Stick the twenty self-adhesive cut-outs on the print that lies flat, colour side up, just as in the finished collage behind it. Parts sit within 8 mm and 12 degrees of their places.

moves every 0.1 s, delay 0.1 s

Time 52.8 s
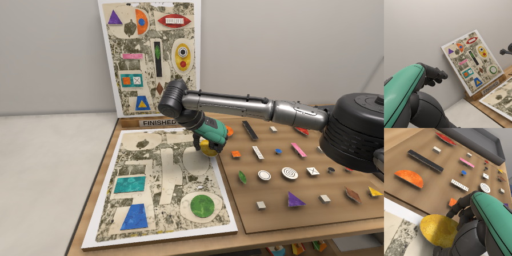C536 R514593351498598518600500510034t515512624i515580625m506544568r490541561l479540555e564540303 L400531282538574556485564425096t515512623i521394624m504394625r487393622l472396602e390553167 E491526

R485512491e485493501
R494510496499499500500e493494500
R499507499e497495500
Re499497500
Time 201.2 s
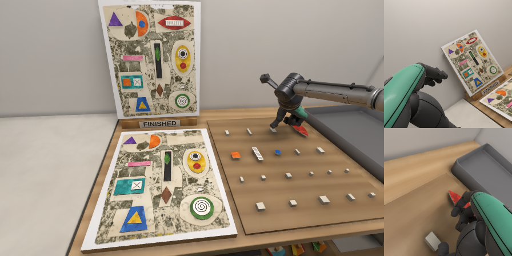C536 R587597390491599513588501547030t516516607i516578607m506543574r490541566l479539560e593531291 L400531282538574556485564425096t515512623i521394624m504394625r487393622l472396602e390553167 E491526

R539503506501519500500e487510507
R536504506501518500500e482511510
R527510504501514500500e483515510
R516512502501510500500
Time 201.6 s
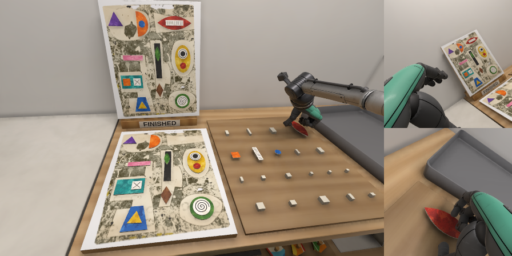C536 R605599393495598517598502519030t516516607i516578607m506543574r490541566l479539560e588535295 L400531282538574556485564425096t515512623i521394624m504394625r487393622l472396602e390553167 E491526

R507511501501505499500
R502506500
R500502500
R500500500500500500500
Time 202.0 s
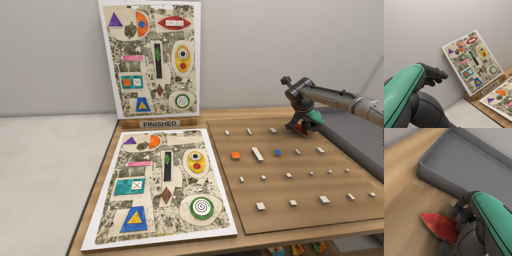C536 R608603393497598518599501513030t516516607i516578607m506543574r490541566l479539560e584539297 L400531282538574556485564425096t515512623i521394624m504394625r487393622l472396602e390553167 E491526

hold
hold
Rt500502499i500497500
Rt500505499i500495500
R501500499
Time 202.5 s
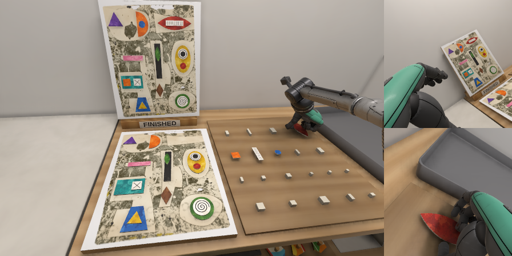C536 R608603394497598518599501513029t516516607i516577607m506543574r490541566l479539560e584539297 L400531282538574556485564425096t515512623i521394624m504394625r487393622l472396602e390553167 E491526

Rt501504500i501495500
Rt501503500i501495500
Ri500495500
Rt500499500i500499500
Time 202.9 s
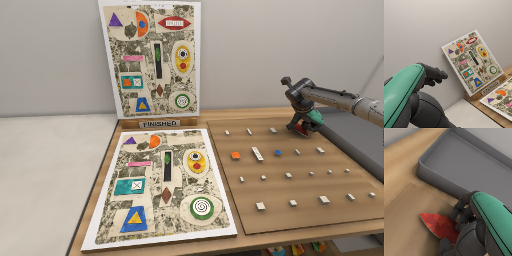C536 R608603393497598518599501513021t517521606i517571608m506543574r490541566l479539560e585539297 L400531282538574556485564425096t515512623i521394624m504394625r487393622l472396602e390553167 E491526

Rt499500499i500499499m500500498r500500498l500501498
Rt500502499i501497499m500500497r500500497l500500497
R499499500m500500497
R499496500m500500497r500500497l500500498
R498491500500499500500m500500497l500501498
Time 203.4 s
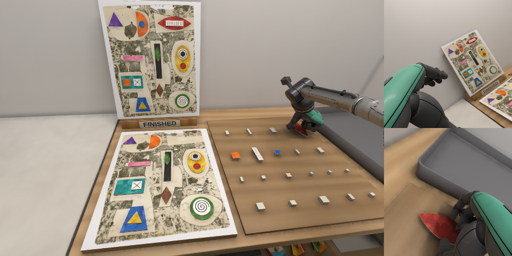C536 R608603393497598518599501513021t517521606i517571608m506543572r490541563l479539557e585539297 L400531282538574556485564425096t515512623i521394624m504394625r487393622l472396602e390553167 E491526

R495486499500497500500
R482486496500492500500r500501499
R469490494500487500500
R459494492500483500500e516483490
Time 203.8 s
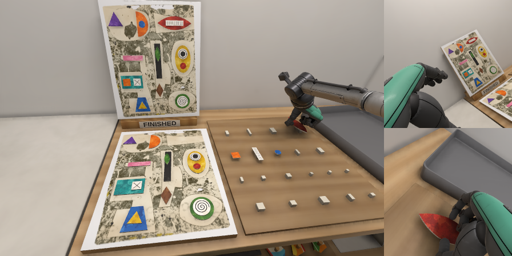C536 R603598392495598518598501521021t517521606i517571608m506543569r490541561l479540555e588535295 L400531282538574556485564425096t515512623i521394624m504394625r487393622l472396602e390553167 E491526

R454497492500481500500
R452499491499481501500
R452500491499481501500
R452500492500481500500
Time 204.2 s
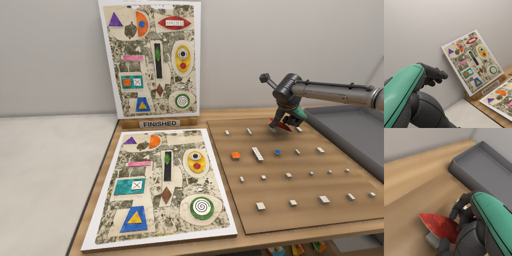C536 R583597389491598516589501546021t517521606i517571608m506543569r490541561l479540555e594530291 L400531282538574556485564425096t515512623i521394624m504394625r487393622l472396602e390553167 E491526

R453500492500481500500e500496500
R452500491500481501500e497494502
R452500491500481501500
R452500492500481500500
